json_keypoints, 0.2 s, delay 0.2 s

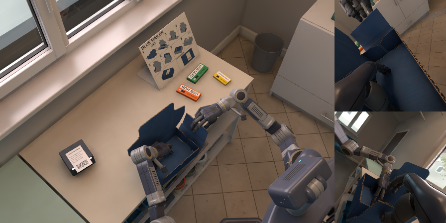R 527 -126 139, 17 59 -79, 22 76 62, 54, tips 15 11 124, 24 80 125, 6 81 125, -10 40 66, -22 39 60. L 582 54 15, 2 -2 -100, -4 100 -2, 96, tips 16 8 123, 24 -103 125, 5 -108 125, -10 -40 66, -22 -39 59. Base. Camera 85 558 1458, 38 -41 -83, -72 -69 1
{"right": {"points": [507.1, -196.9, 233.4, 519.0, -153.9, 115.9, 535.2, -97.6, 161.7], "thumb": [15.3, 11.2, 124.4], "index": [24.0, 80.3, 125.5], "middle": [6.2, 80.8, 125.4], "ring": [-9.8, 40.2, 66.1], "little": [-21.6, 39.1, 59.6]}, "left": {"points": [579.6, 56.3, 135.3, 579.0, 112.3, 14.3, 584.1, -3.6, 16.3], "thumb": [15.8, 7.9, 123.0], "index": [23.6, -103.4, 125.1], "middle": [4.9, -107.5, 124.8], "ring": [-10.1, -40.1, 66.1], "little": [-21.7, -38.9, 59.3]}, "base": [0.0, 0.0, 0.000]}

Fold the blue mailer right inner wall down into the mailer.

{"right": {"points": [514.4, -142.4, 251.2, 525.7, -101.5, 133.5, 540.4, -46.4, 175.3], "thumb": [14.3, 15.1, 124.5], "middle": [6.1, 80.3, 125.4], "ring": [-9.8, 40.7, 65.5], "little": [-21.1, 39.0, 59.0]}, "left": {"points": [580.6, 53.0, 120.9, 578.2, 106.5, 1.7, 583.1, 3.1, 0.2], "thumb": [16.9, 4.0, 124.1], "index": [23.5, -103.6, 125.4], "middle": [5.0, -105.8, 126.2], "ring": [-10.2, -40.2, 65.9], "little": [-21.4, -38.9, 59.3]}, "base": [-0.1, 0.0, 0.000]}
